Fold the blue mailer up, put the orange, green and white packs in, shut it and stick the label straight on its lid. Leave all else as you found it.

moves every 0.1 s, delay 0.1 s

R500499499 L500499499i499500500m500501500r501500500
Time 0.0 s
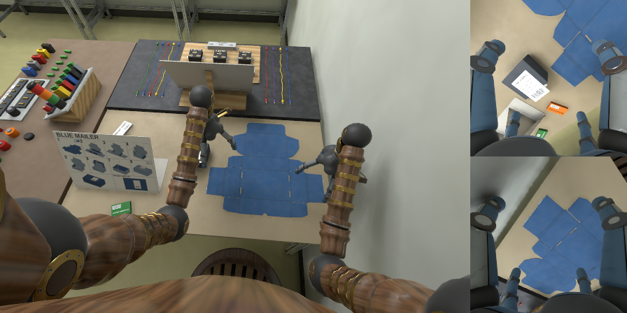C560 R598710351500600500401500514195t500390679i609500679m500609679r391500679e572673255 L476706386500600500599500486196t500610679i610500679m500390679r390500679e457669288

R500499499500512500500t500506500i494500500m500494500r506500500 L499499499500512500500t500494500i494500500m500506500r506500500
R500499499500532500500t500512500i489500500m500489500r511500500 L499499499500532500500t500488500i488500500m500512500r512500500
R499499499500543500500i489500500m500489500r511500500 L499500499500543500500t500488500i488500500m500512500r512500500
R499499499500546500500t500509500i489500500m500489500r511500500 L500500499500546500500t500491500i489500500m500511500r511500500
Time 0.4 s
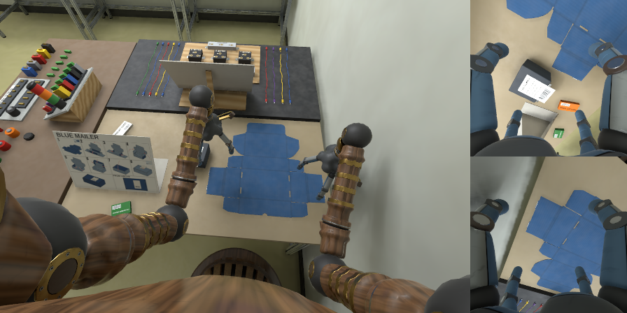C560 R598710351500600500415500552179t500401679i599500679m500599679r401500679e571673256 L476706386500600500585500448178t500599679i599500679m500401679r401500679e456669289

R499499499500540500500t500506500i489500500m500489500r511500500 L500499499500546500500t500494500i489500500m500511500r511500500
R500499499500522500500t500505500i489500500m500489500r511500500 L500499499500547500500t500495500i489500500m500511500r511500500
Rt500505500i489500500m500489500r511500500 L500499499500548500500t500495500i489500500m500511500r511500500
R500500499500500500500t500507500i489500500m500489500r511500500 L499499499500548500500t500493500i489500500m500511500r511500500
